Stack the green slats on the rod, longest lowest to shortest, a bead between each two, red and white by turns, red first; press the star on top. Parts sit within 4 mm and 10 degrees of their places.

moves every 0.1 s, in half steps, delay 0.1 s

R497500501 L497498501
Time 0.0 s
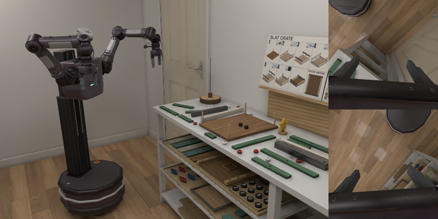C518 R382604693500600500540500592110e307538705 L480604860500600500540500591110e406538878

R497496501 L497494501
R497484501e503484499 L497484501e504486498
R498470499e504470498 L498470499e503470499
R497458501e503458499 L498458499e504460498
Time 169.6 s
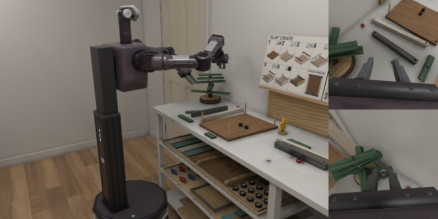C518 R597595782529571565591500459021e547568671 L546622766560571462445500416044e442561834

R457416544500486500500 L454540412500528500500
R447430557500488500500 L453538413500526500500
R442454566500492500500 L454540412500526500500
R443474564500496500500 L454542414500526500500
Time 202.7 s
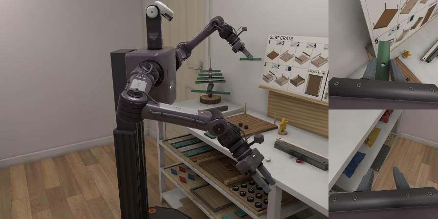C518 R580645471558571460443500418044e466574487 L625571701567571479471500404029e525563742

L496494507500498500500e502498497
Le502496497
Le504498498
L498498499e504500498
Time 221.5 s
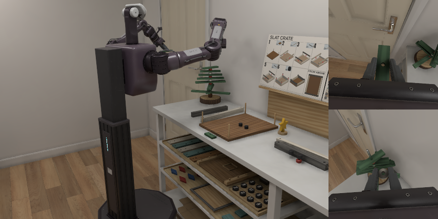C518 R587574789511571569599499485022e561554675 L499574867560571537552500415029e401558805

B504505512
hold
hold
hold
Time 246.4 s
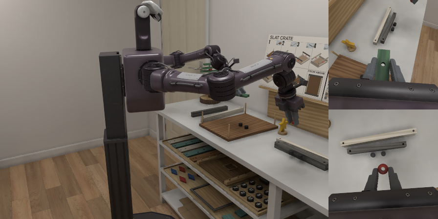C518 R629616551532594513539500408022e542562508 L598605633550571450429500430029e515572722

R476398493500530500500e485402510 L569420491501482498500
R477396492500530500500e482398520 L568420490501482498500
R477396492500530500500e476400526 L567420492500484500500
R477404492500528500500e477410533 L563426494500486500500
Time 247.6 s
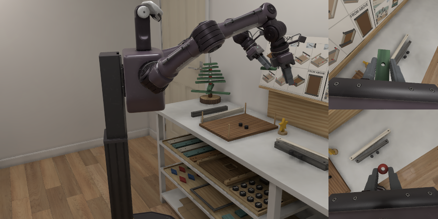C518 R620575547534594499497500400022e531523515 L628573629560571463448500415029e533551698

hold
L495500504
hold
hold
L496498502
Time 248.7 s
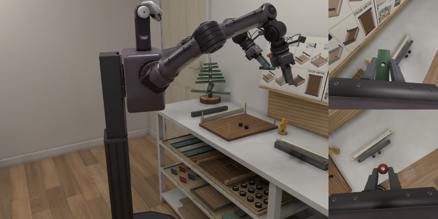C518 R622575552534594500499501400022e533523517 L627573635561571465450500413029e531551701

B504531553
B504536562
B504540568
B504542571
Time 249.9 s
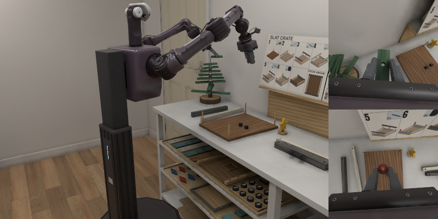C518 R618574678531594515547499412022e557523605 L583573754571570497497499400029e468552766

B506506516
B511513531
B516520545
B519526557
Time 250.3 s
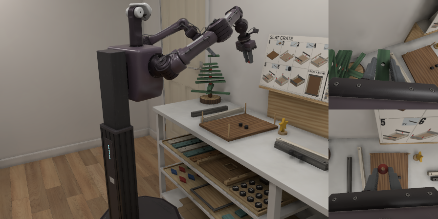C518 R617575691529594519552501415022e559523615 L578573764570571503503501400029e462551770

B521530565
B523532570
B524533572
B523532571
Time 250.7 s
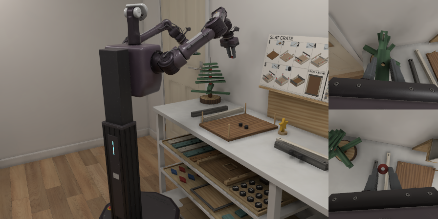C518 R602575744525594523569499427022e562522653 L549573808569571516524499403029e437552786

B521530567
B519527561
B517523552
B514517540
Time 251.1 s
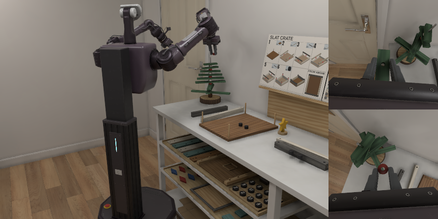C518 R579575788520594527582499442022e558523692 L514573840564571530542500409029e408551797

B509511526
L505498491502500501500 B504505512
hold
hold
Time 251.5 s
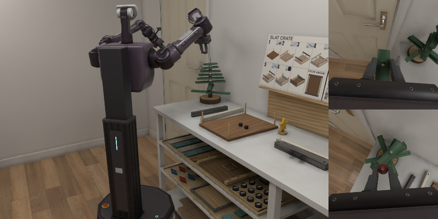C518 R569574802518594529585499448022e554523708 L501573849562570534548500412029e394552801

hold
hold
hold
hold
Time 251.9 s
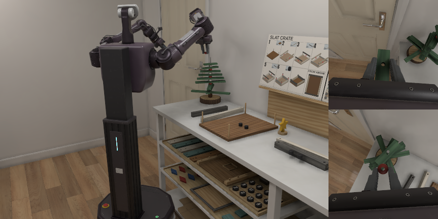C518 R571575801518594529585500448022e554523708 L502573848562571534548500412029e395551800

hold
hold
hold
R502500497500496500500
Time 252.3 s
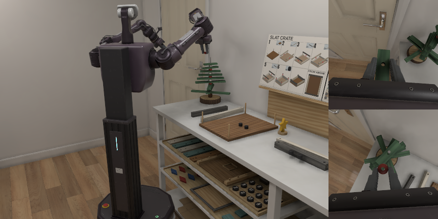C518 R570575801518594529585500448022e554523708 L502573849562571534548500412029e395552800

R506504497500490500500e499498502
R514508496500482500500e498496495
R517510494500478500500e504502493
R516508493500482500500e505508498
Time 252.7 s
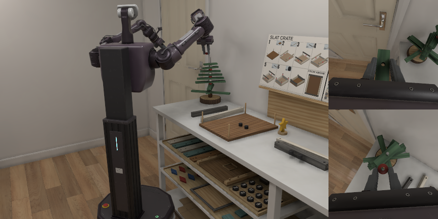C518 R573576801515594530590500457022e554522707 L502573849562571534548500412029e395552800

R509506496502488501500e503506502
R502502497e502504505
R497498498501498498500
hold
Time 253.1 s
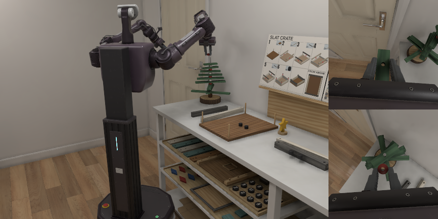C518 R575577800512594532593500463022e556523705 L502573849562571534548500412029e395552800

R497498498
hold
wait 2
R496498500
R496498500
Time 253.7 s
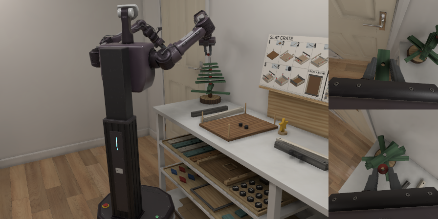C518 R575578800513594532593500464022e556523705 L502573849562571534548500412029e395552800

hold
hold
R501500503
R507502511
R512506523
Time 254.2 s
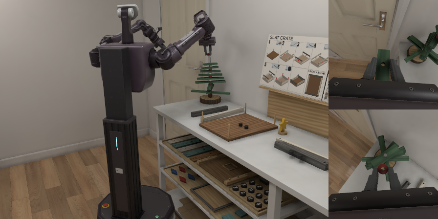C518 R576578801513594532593500464022e556523705 L502573849562571534548500412029e395552800

R515508529
R514506524500500500500
R510504515
R503504506
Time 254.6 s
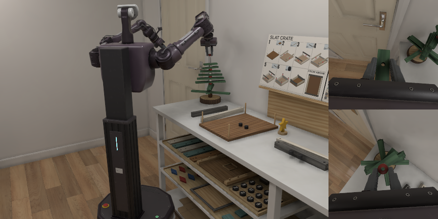C518 R579580807512594532593500464022e554524712 L502573849562571534548500412029e395552800

R498508499
R495512497
R497516498
R497530498
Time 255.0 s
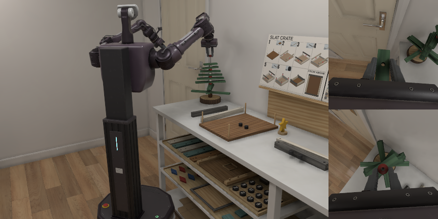C518 R580582808512594532593500464022e554525713 L502573849562571534548500412029e395552800

R497542498
R498536496
R498524496
R497516498
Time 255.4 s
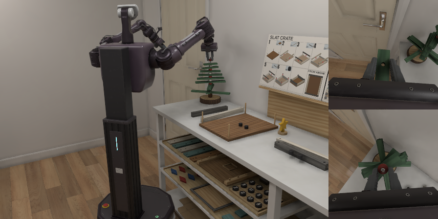C518 R580589808512594532593500464022e556528712 L502573849562571534548500412029e395552800

R497508498500500500522
R497504498
R497502498
hold
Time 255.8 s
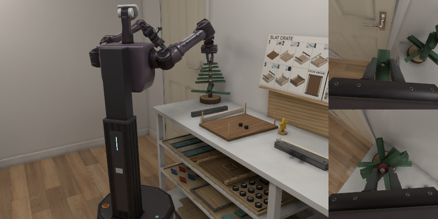C518 R580592808512594532593500464022e557529711 L502573849562571534548500412029e395552800

hold
hold
hold
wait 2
R494490487
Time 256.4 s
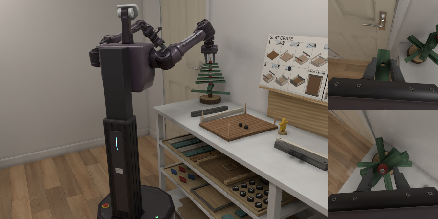C518 R580593808512594532593500464044e557530711 L502573849562571534548500412029e395552800

R487478474
R478460453
R475450435501500498500
R480464429506502497500e517500429
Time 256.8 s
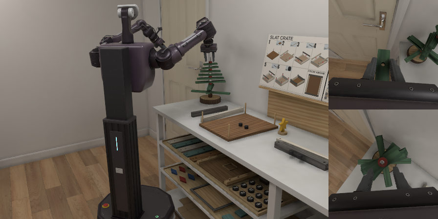C518 R578588802512594532593500464044e559528706 L502573849562571534548500412029e395552800

R493492432513502494500e526522418
R505522438518504492500e532550410
R513540445524504490500
R515548449527504490500
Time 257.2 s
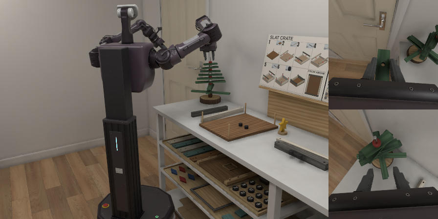C518 R577586788517590541592499462044e565534686 L502573848562571534548500412029e395552800

R512546450527506488500e520620412
R511542449527506488500
R511540451523504488500
R508526465517502491500
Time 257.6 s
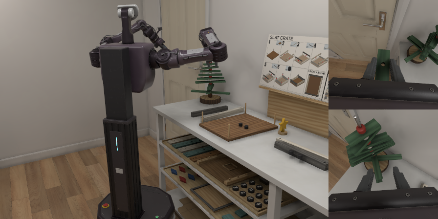C518 R580597777526578557591500458044e568559666 L502573849562571534548500412029e395552800

R504516477509502496500
R500508491505502498500
hold
hold
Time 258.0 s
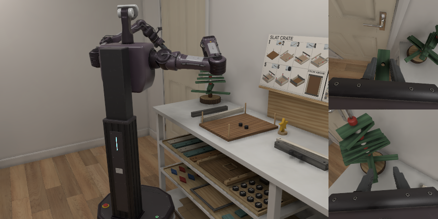C518 R582601772531571564590500457044e565572657 L502573849562571534548500412029e395552800

R498498496
hold
B500501493
B501502479
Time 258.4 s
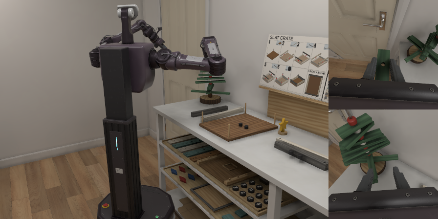C518 R582601772531571564590500457044e565572656 L502573849562571534548500412029e395552800

B501502465
B502503453
B502504442
B502505434
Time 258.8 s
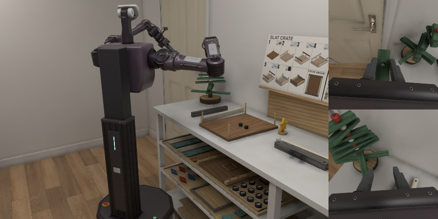C518 R588601758537571560585500448044e561572645 L516573843565571528539500408029e405552805

B502505430
B503505428
B503505430
B502505435
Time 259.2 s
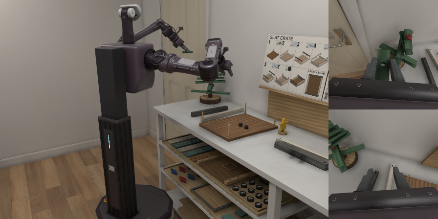C518 R598601726549571551573500431044e547572622 L545573824569571514519500402029e428552811

B502504443
B502503453
B501502465
B501502479
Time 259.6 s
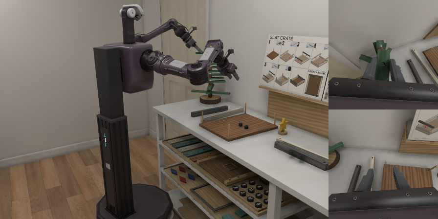C518 R601601699557571542559500420044e532572605 L566573805571571501501500400029e449552812

hold
hold
hold
hold
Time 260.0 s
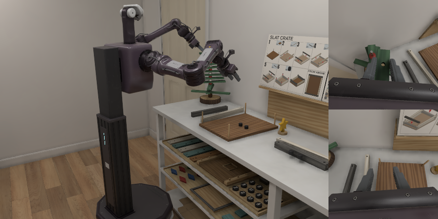C518 R601601694558571540556500417044e528572602 L570573800571571499498500400029e453552812

hold
R508504493 L503504502
R521512487 L509510508
R543524474 L511514509
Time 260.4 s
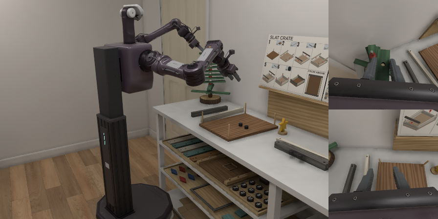C518 R602601693558571540556500417044e528572602 L570574801571571499498500400029e453552812

R561534461 L509512508
R572542454 L504506505
R573546447
R572546442
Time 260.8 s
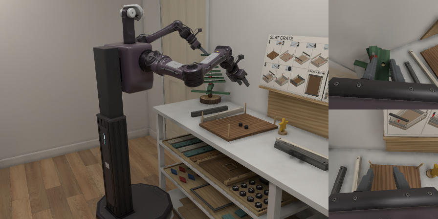C518 R615609685558571540556500417044e527573601 L573576802571571498498500400029e455553811

R568546437
R562546432
R556548426e510480503
R550548420
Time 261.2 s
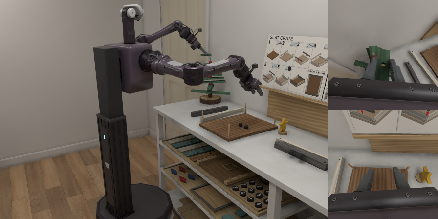C518 R631620672558571540556500417044e528572602 L573576802571571499498500400029e455553811

R543548416
R538544413
R530544411
R523542414
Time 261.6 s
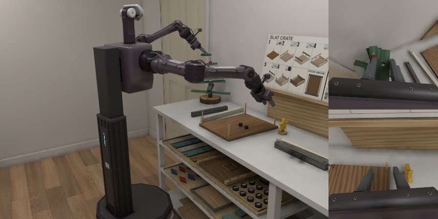C518 R641632653558571540556500417044e529569603 L573576802571571499498500400029e455553811

R519538421
R515526442
R508514465
R500504484
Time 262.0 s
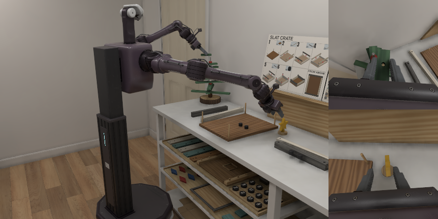C518 R647640637558571540557500418044e532568605 L573576802571571499498500400029e455553811

hold
hold
hold
hold
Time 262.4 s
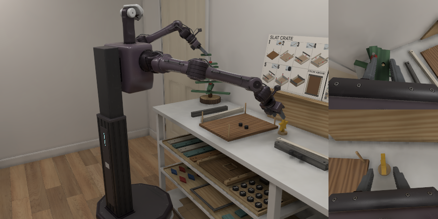C518 R647641635558571540556500417044e532567605 L573576802571571499498500400029e455553811

hold
R496496502 L498496499
R496494502
hold
hold
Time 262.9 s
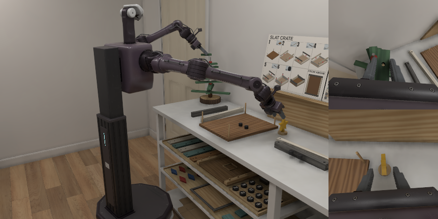C518 R647641635558571540556500417044e532567605 L573576802571571499498500400029e455552811

hold
R502504504 L503500506
R513512510500502500500 L513504514
R526526519 L527508522
R536538525 L536510530
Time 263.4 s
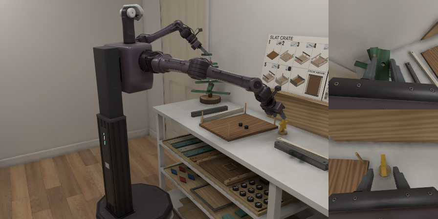C518 R649642636559571540556500417044e535566607 L575576804571571499498500400029e456552810

R530544524e548520557 L531508527
R518544517e533534544 L517506519
R504536505e522530531 L503504506
R496520502501502498460e511516520 L494506499
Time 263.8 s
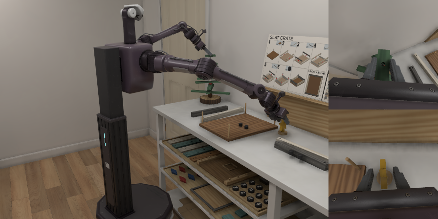C518 R656653640558571539556500417044e544569617 L582579809570571498498500400029e461551806

R493508501501502498460 L493512501
R495500502500500500460 L496514500
L498520499
R497498501498500499462 L497524501
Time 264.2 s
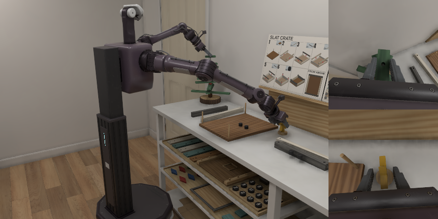C518 R656656641559571539555500417038e545571619 L582581809571570499498500400029e461553807

L496520500
L494516499
L496510500
L496506500500500500515
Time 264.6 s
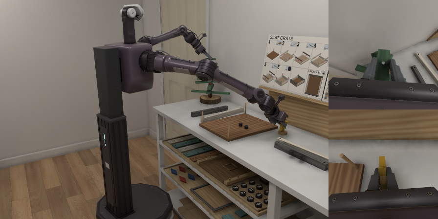C518 R656656641559571539555500417014e545571619 L582586809571571499498500400029e460555808

L496506500
L496504500
hold
hold
